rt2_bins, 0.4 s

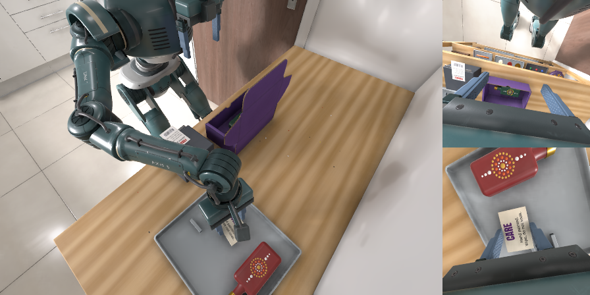R 643 -317 28, 19 -6 -98, -27 -96 0, 55. L 291 -30 230, 0 0 -100, 0 100 0, 110. Base. Camera 712 -426 545, -37 42 -83, 75 66 -1

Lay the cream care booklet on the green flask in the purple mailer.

0 87 144 166 129 129 107 137 128 128 128 128 128 128 0 128 128 128
